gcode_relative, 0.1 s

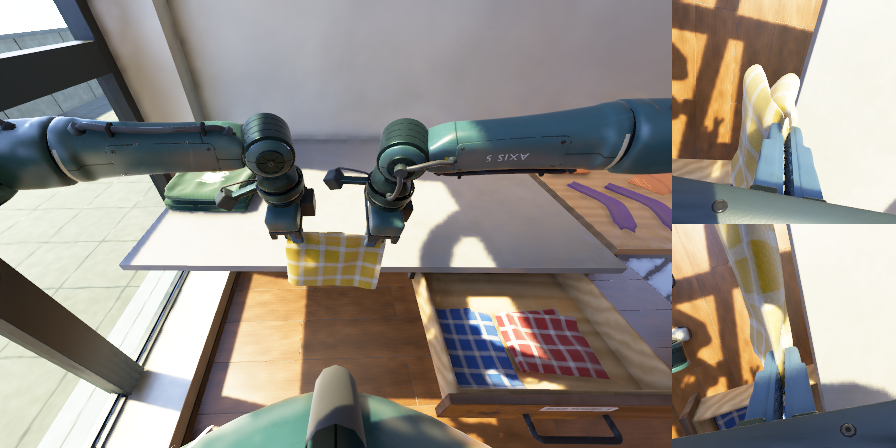R 466 -67 990, 23 9 -97, 97 -1 23, 4. L 470 73 994, 23 -6 -97, 97 0 23, 4. Base. Head 0 41. Camera 113 0 1337, 75 0 -66, 0 -100 0

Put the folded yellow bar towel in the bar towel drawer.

T1 G91 G1 X0.0 Y0.0 Z0.0 A0.0 B0.0 C0.0 S0.0
T2 G91 G1 X0.0 Y0.0 Z0.0 A0.0 B0.0 C0.0 S1.0
M100 (base) -15.6 -14.8 0.0
